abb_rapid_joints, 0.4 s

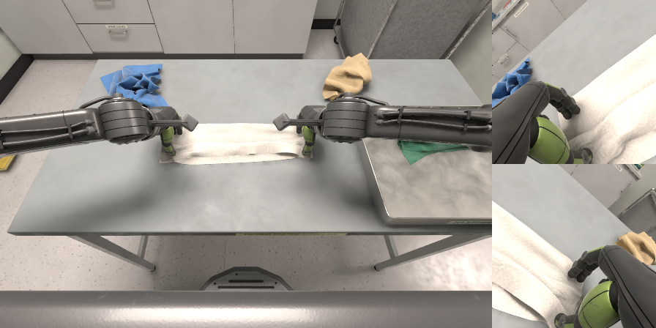R joints 81 47 -100 120 37 -72 86, 469 -149 839, 3 0 -100, 100 0 3, 52, tips 15 12 125, 23 79 125, 6 80 125, -10 40 60, -21 40 55. L joints 77 54 -96 121 37 -69 80, 467 185 837, 2 -1 -100, -100 0 -2, 50, tips 15 -14 125, 23 -78 125, 6 -79 125, -10 -40 60, -21 -40 54. Torso joints 373. Base. Head 0 58. Camera 90 0 1327, 53 0 -85, 0 -100 0
T_ROB_R: MoveAbsJ [80.7,46.9,-99.7,120.5,36.6,-72.4,85.8], vmax, fine, tool0;
T_ROB_R: g_MoveTo 52.3;
T_ROB_R: Set_thumb [15.3,12.2,124.6];
T_ROB_R: Set_index [23.4,78.7,124.9];
T_ROB_R: Set_middle [6.2,80.4,124.6];
T_ROB_R: Set_ring [-9.6,40.1,60.2];
T_ROB_R: Set_little [-20.9,40.0,54.7];
T_ROB_L: MoveAbsJ [77.4,54.0,-96.0,121.5,36.9,-69.0,79.7], vmax, fine, tool0;
T_ROB_L: g_MoveTo 49.8;
T_ROB_L: Set_thumb [14.7,-13.9,124.7];
T_ROB_L: Set_index [23.0,-78.4,125.4];
T_ROB_L: Set_middle [6.1,-79.1,125.3];
T_ROB_L: Set_ring [-9.6,-40.5,60.0];
T_ROB_L: Set_little [-21.0,-39.6,54.4];
Set_torso [373.0];
Set_base [0.0,0.0,0.0];
Set_head [0.0,58.0];

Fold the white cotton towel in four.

T_ROB_R: MoveAbsJ [80.7,47.0,-99.7,120.7,36.2,-72.6,85.9], vmax, fine, tool0;
T_ROB_R: g_MoveTo 48.6;
T_ROB_R: Set_thumb [15.5,13.3,124.1];
T_ROB_R: Set_index [23.4,76.0,125.1];
T_ROB_R: Set_middle [6.1,78.0,125.5];
T_ROB_R: Set_ring [-10.1,40.8,62.2];
T_ROB_R: Set_little [-21.3,39.8,56.4];
T_ROB_L: MoveAbsJ [77.5,54.1,-95.9,121.7,36.8,-69.2,79.7], vmax, fine, tool0;
T_ROB_L: g_MoveTo 46.7;
T_ROB_L: Set_thumb [15.6,-14.7,124.8];
T_ROB_L: Set_index [24.0,-75.9,125.4];
T_ROB_L: Set_middle [6.1,-76.5,125.3];
T_ROB_L: Set_ring [-9.6,-40.8,61.9];
T_ROB_L: Set_little [-21.2,-39.5,56.2];
Set_base [0.1,-0.1,0.0];
